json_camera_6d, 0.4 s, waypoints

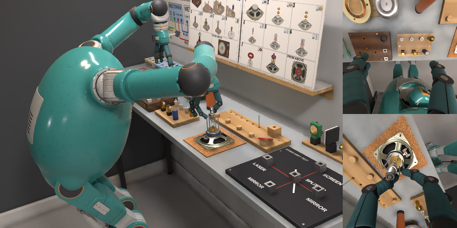R 137 -2 1506, 11 91 40, -99 7 10, 24, tips 0 -11 145, 12 11 146, -12 49 146. L -28 -216 1757, 10 92 39, 37 33 -87, 126, tips 0 75 145, 12 -74 147, -12 -74 147. Base. Camera 1527, -10 -92 -39
{"right": {"position": [0.137, -0.002, 1.506], "rotation": [-0.062, 0.409, -0.910, -0.992, 0.071, 0.099], "gripper": 0.024, "thumb": [0.000, -0.011, 0.145], "index": [0.012, 0.011, 0.146], "middle": [-0.012, 0.049, 0.146]}, "left": {"position": [-0.028, -0.216, 1.757], "rotation": [0.923, -0.229, 0.309, 0.372, 0.327, -0.869], "gripper": 0.126, "thumb": [0.000, 0.075, 0.145], "index": [0.012, -0.074, 0.147], "middle": [-0.012, -0.074, 0.147]}, "base": [0.000, 0.000, 0.000]}

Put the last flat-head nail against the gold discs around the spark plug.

{"right": {"position": [0.144, -0.030, 1.506], "rotation": [-0.062, 0.410, -0.910, -0.992, 0.072, 0.100], "gripper": 0.024, "thumb": [0.000, -0.011, 0.145], "index": [0.012, 0.012, 0.146], "middle": [-0.012, 0.049, 0.146]}, "left": {"position": [-0.028, -0.216, 1.756], "rotation": [0.923, -0.234, 0.306, 0.372, 0.328, -0.869], "gripper": 0.126, "thumb": [0.000, 0.075, 0.145], "index": [0.012, -0.074, 0.147], "middle": [-0.012, -0.074, 0.147]}, "base": [0.000, 0.000, 0.000]}
